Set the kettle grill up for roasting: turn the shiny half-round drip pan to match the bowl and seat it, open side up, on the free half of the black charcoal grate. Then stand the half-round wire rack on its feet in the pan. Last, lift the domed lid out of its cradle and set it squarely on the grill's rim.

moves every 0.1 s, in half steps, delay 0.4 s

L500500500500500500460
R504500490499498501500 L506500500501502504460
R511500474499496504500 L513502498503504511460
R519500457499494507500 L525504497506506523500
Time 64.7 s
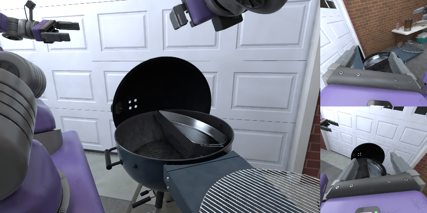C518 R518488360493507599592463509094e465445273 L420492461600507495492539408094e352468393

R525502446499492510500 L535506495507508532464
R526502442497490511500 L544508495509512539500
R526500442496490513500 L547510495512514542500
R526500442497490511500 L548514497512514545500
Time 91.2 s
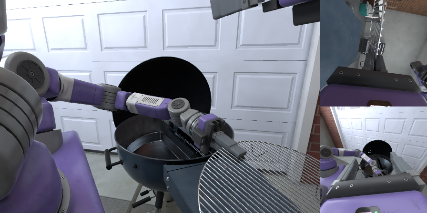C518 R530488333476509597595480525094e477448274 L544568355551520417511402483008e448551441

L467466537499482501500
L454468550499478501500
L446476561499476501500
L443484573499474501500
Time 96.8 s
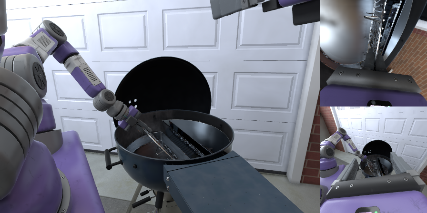C518 R530488333476509597595480525094e477448274 L486596456572568515564427526008e399497452

Le494504500
Le494504500
L500496500501500499500e494504500
Le492506500
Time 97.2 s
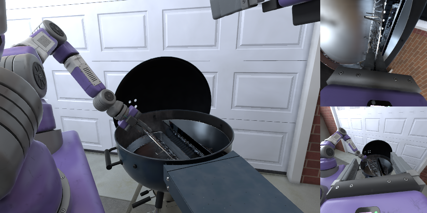C518 R530488333476509597595480525094e477448274 L486596456572568515564428526008e399497452

Le492506500
Le492506500
Le494504500
Le494504500
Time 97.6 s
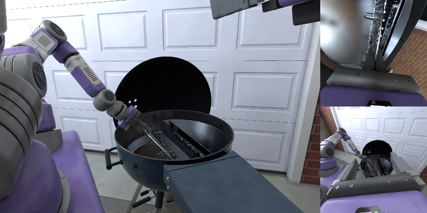C518 R530488333476509597595480525094e477448274 L486596456571569515564428526008e399496452

L503500500500500500540e493506502
L506502500500500500540
L503502500499500499540
L500500500499500499540
L500500500499500499540
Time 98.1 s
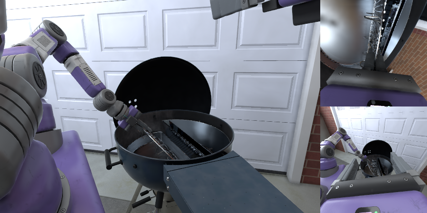C518 R530488333476509597595480525094e477448274 L486597456571569515564428526008e399497452

L500500500499500499540
L494500497500500500540
L484498496504502504540
L479506493503504511540
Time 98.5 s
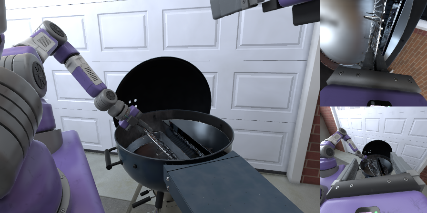C518 R530488333476509597595480525094e477448274 L487597456571569515565428526026e399497452

L479520490497504523529
L480530489493502530500
L480532492492502531500
L482534493492502531500
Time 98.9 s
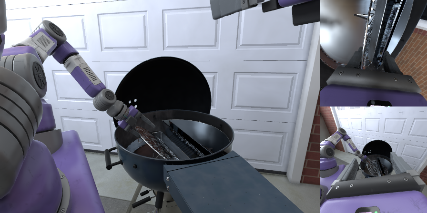C518 R530488333476509597595480525094e477448274 L485597456569570516567429524072e400495451

L483534495493502533500
L484532493495502531500
L487532493493502530500
L487534493495502528500
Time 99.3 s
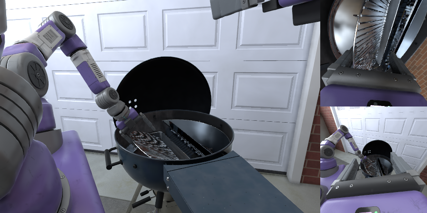C518 R530488333476509597595480525094e477448274 L480603454553584510580446526094e415488449

L487534496496502527500
L490532496495502526500
L494528497496502521500
L494524497497500517500
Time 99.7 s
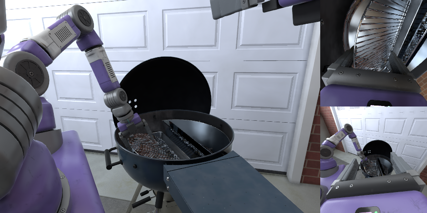C518 R530488333476509597595480525094e477448274 L477611452533594505590467526094e434485445

L496520499497500514500
L496514499499500510500
L500506500
hold
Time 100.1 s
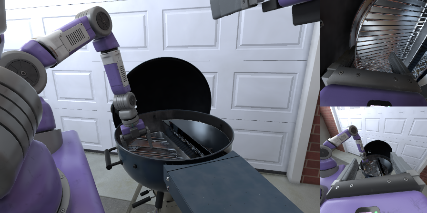C518 R530488333476509597595480525094e477448274 L475618451517599502595483526094e448488440

hold
hold
L500486500500502500500
L500474500
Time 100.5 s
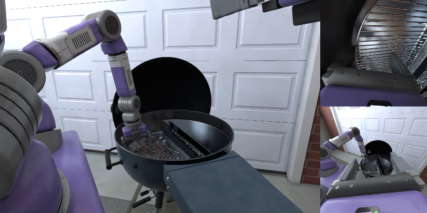C518 R530488333476509597595480525094e477448274 L474620451511599501596490526094e452489438

L500466500500500500500
L501464499
L506458500
L509450503
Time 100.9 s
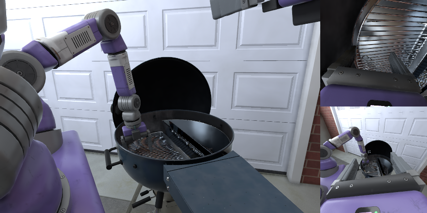C518 R530488333476509597595480525094e477448274 L474617451511599501596489526094e452487437

L511430503
L516412504e494436449
L520408505
L521416504
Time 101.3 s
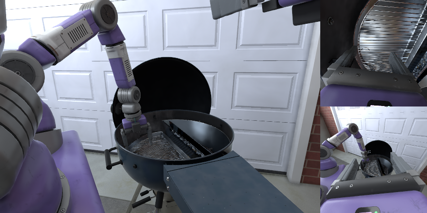C518 R530488333476509597595480525094e477448274 L475608452511599501596489526094e450479433

L514438505
L509460503
L504482501
hold
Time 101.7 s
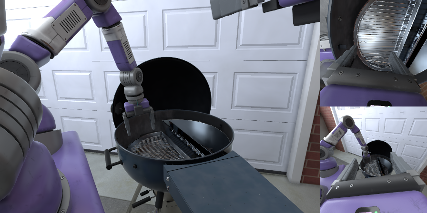C518 R530488333476509597595480525094e477448274 L479589452511599501596489526094e448466423

hold
L507482507504498496460
L517460517508494491460
L530436529515490484460
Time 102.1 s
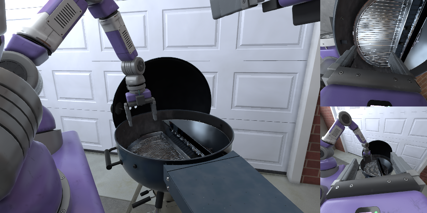C518 R530488333476509597595480525094e477448274 L480583453511599501596489526094e446463420

L540418539522486480464
L546404548527482476500
L552400553529478470500
L549404556532478467500
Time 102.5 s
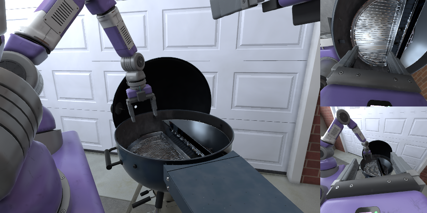C518 R530488333476509597595480525094e477448274 L484575457517598508594481529070e443459417

L545414555532478467500
L539424552532478467500
L536434549534478468500
L532442548534478468500
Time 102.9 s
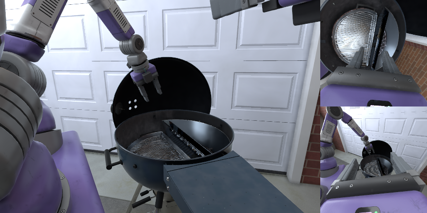C518 R530488333476509597595480525094e477448274 L494554468534588532582455536048e437451408

L529448548534478468500e532506481
L523456548532478467500
L519462546532476467500
L519462544534478468500
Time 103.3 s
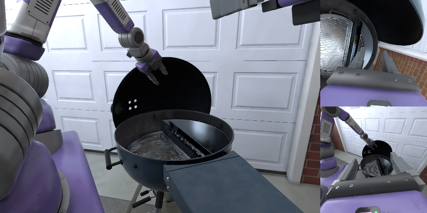C518 R530488333476509597595480525094e477448274 L502539479546567558561428533048e440450401

L520462542532478470500
L517464539529480470500
L515468534527482473500
L510476524520486480500
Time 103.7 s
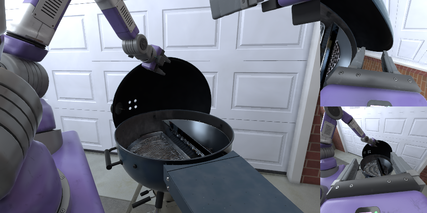C518 R530488333476509597595480525094e477448274 L507529489547538580536409522048e449453400

L506486514514492489500
L501494507507496496500
hold
hold
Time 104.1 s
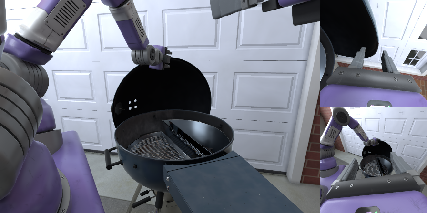C518 R530488333476509597595480525094e477448274 L510522496541513590516401507048e460461399

hold
L509502514
L514504528503500500500
L516506535
L515504534
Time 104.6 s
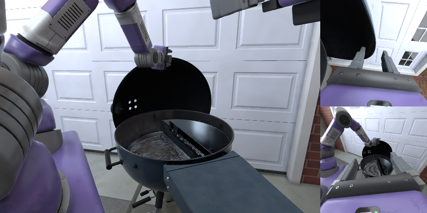C518 R530488333476509597595480525094e477448274 L511522497539509592514401504048e462462398

L512504531
L512504528
L512502525
L510502521
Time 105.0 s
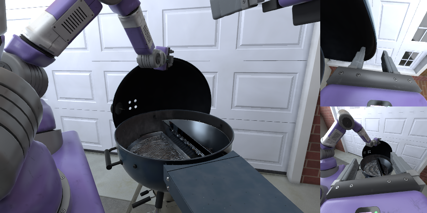C518 R530488333476509597595480525094e477448274 L514522503539508592514401503048e465467402

L506500511
hold
hold
hold
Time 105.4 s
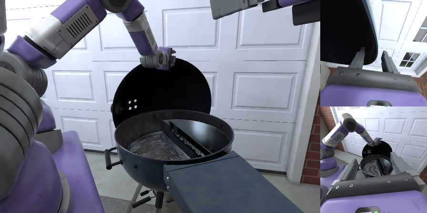C518 R530488333476509597595480525094e477448274 L516523509539508592514401503048e467470405

hold
L500500500500498500460
L500500500500498500460
L500500500501500501460
hold
L500502500500500500462
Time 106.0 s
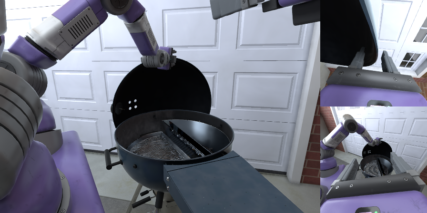C518 R530488333476509597595480525094e477448274 L516523510539508592514401503048e467470405

L500492500
hold
hold
hold
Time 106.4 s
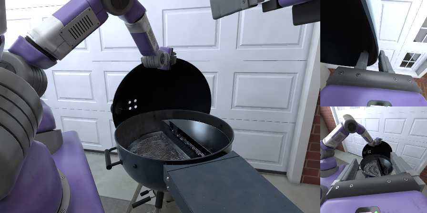C518 R530488333476509597595480525094e477448274 L516524510538509592515401504022e468471405

hold
L503482491508502500500
L504474479511502500500
L508472463518504501500
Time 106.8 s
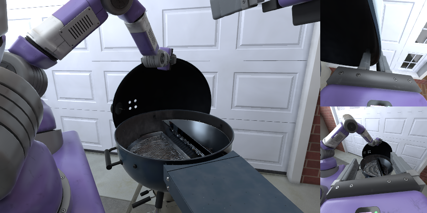C518 R530488333476509597595480525094e477448274 L516524510538511592514401506021e467470405

L515472447525504503500
L520478436530502504500e526510461
L525482429531502502500
L525488426530502504500
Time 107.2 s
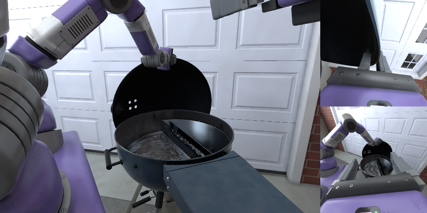C518 R530488334476509597595480526094e477448274 L516524508538510592515401505020e467469402

L526490422530504504500
L526492422530504504500
L526494422530502504500
L526498419531502505500
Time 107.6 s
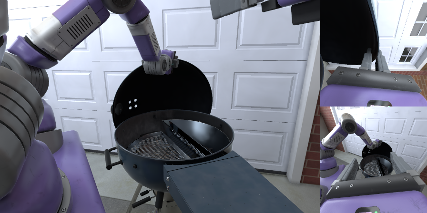C518 R530488334476509597595480526094e477448274 L519524496538498592518402490016e473472394

L527502415530504507500
L527506415528504505500
L526508416528502505500
L524512418528502505500
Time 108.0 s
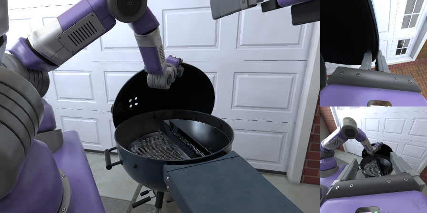C518 R530488334476509597595480525094e477448274 L522527481539484591522406474016e480479384

L523514422526502505500
L522516426524502507500
L520518430523502505500
L520522433523502505500
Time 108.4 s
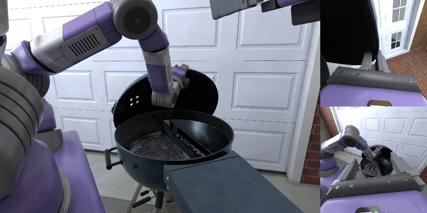C518 R530488334476509597595480525094e477448274 L526532465540470587526413458016e486490374

L519522435521502507500
L518522436520502505500
L516522443520500505500
L510518467514500505500
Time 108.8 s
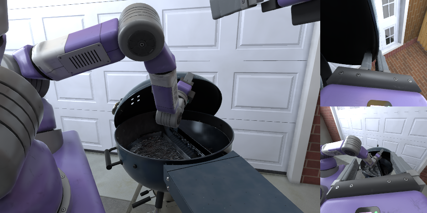C518 R530488334476509597595480525094e477448274 L530538453541459581528421446016e489501366

L503514491509500503500
L499512507
L500512511
L503506506
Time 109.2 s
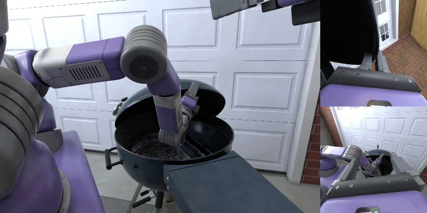C518 R530488334476509597595480525094e477448274 L532545443543451576530429437016e491511363

hold
hold
hold
L501506499500500503540
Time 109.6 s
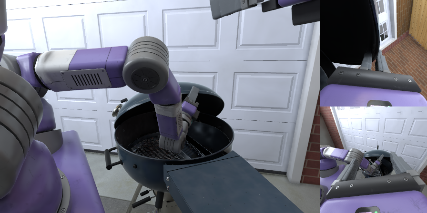C518 R530488333476509597595480525094e477448274 L532548444542449575530430435016e491514364

L503510494500500503540
L503508494501502501540
L500506494501502501540
L491512486496500504540
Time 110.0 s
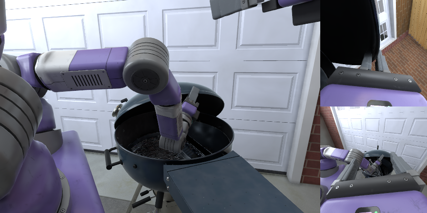C518 R530488333476509597595480525094e477448274 L532548444542449575530430435016e491514364

L481522473490500507528
L475524462487500507500
L477522455486500509500
L488502446485500510500
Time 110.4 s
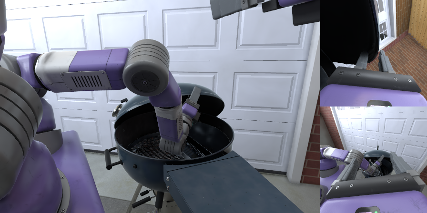C518 R530488333476509597595480525094e477448274 L532550442543450575531430436047e491514363

L505478441482500510500
L528454452475506512500
L545438474469514512500e458374506
L557426508463520509500
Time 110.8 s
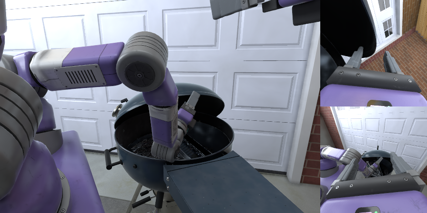C518 R530488333476509597595480525094e477448274 L528553432547462580536426443060e489508356

L557424536459524508500
L535426562456524505500
L507434582453522499500
L477448598456518493500
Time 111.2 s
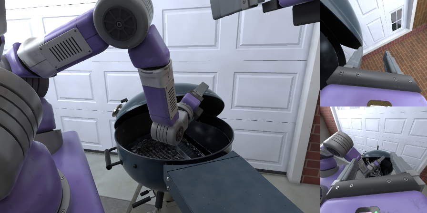C518 R530488333476509597595480525094e477449274 L537541426556484581538417458060e480482357

L456464605460514492500
L443478604465512491500
L435488601467510488500
L429496598470510488500
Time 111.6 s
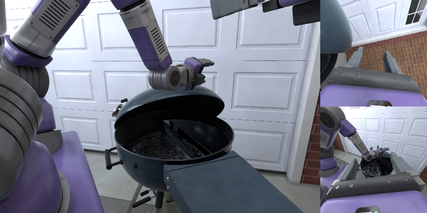C518 R530488333476509597595480525094e477449274 L539527443569510572532407482060e463459378

L428504597472508486500
L426510596473508485500
L426516593474508486500
L426526593474510486500
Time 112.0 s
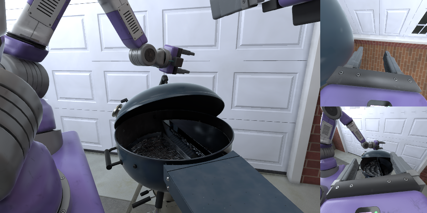C518 R530488333476509597595480525094e477449274 L525524465576521562524403505060e445452401

L428532591473510482500
L430540589471512481500
L433548586471516481500
L442560583470520479500
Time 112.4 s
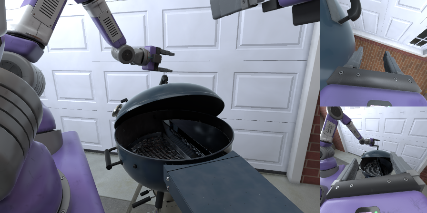C518 R530488333476509597595480525094e477449274 L509527486581524553513404523060e434455417

L450570577469522478500
L467570560470526476500
L482564544474526478500
L492548528483520483500
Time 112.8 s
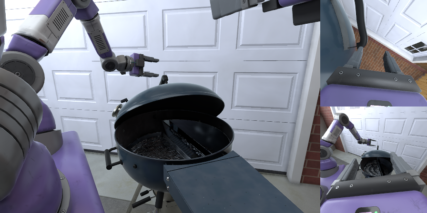C518 R530488333476509597595480525094e477449274 L495537505590521538503409542060e433470434

L496528516490512490500
L499512507496504496500
L500502503499500499500
hold
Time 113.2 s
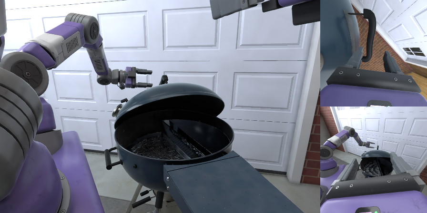C518 R530488333476509597595480525094e477449274 L490552516598512517499419559060e431495449

hold
hold
hold
L501500501
L501498501
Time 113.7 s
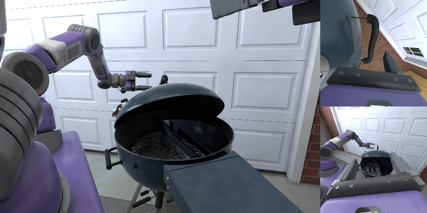C518 R530488333476509597595480525094e477449274 L489553516598510515499421561060e431499451

hold
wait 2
L521504504
L543506508
L554506508
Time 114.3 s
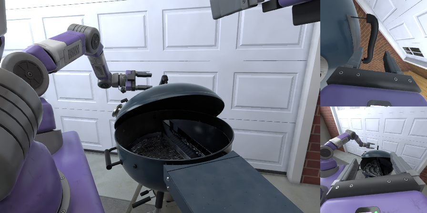C518 R530488333476509597595480525094e477449274 L489553517598510515499421561060e431499451

L554508508
L554506508501500499500
L552506509
L545504508500500500500
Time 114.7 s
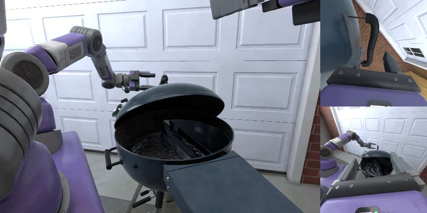C518 R530488333476509597595480525094e477449274 L497554518598510515499421561060e434502451

L537502505
L521502501
hold
hold
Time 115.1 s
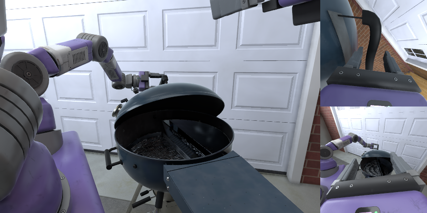C518 R530488333476509597595480525094e477449274 L508555520599510514499420560060e438507451

L499500501
hold
L500500500500500500460
L500500500500500500460
L500500500500500500460
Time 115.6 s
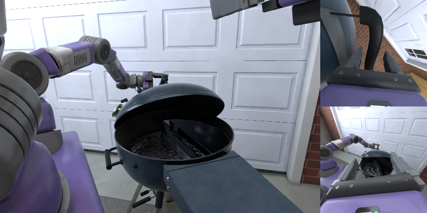C518 R530488333476509597595480525094e477449274 L511555520599510514499420560060e440509450

hold
L500500500500500500460
L500500500500500500462
hold
hold
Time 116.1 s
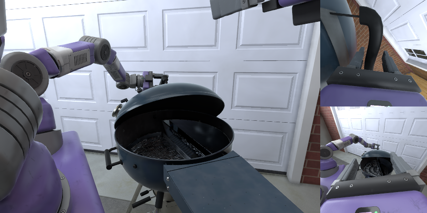C518 R530488333476509597595480525094e477449274 L511555520598510514499420560038e440509450

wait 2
L501480493503498500500
L501470482507498501500
L501456467511498500500
L498442456514496500500
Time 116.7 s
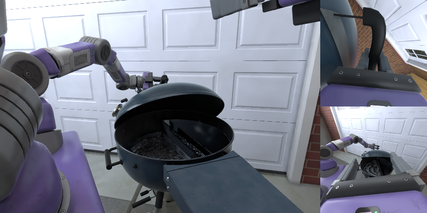C518 R530488333476509597595480525094e477449274 L511557520598510514500420560027e440509450

L498432451516496501500
L498424448518496501500
L501414445521496501500
L502418443521496501500
